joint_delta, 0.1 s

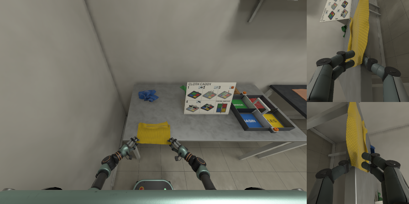R joints -13 6 65 116 -48 -118, 420 -127 812, 71 67 -23, 31 0 95, 13, tips 0 -15 144, 12 16 145, -12 15 146. L joints -12 5 65 114 -48 -117, 427 125 810, 70 -67 -24, -31 1 -95, 13, tips 0 16 144, 12 -14 145, -12 -14 145. Torso joints 851. Base. Head 0 49. Camera 129 0 1610, 66 0 -75, 0 -100 0

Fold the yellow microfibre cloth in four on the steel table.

R501500498501499499494t500502500i500499500m500498500 L504499495502499496487t500482493i500513496m500513496 B500500500
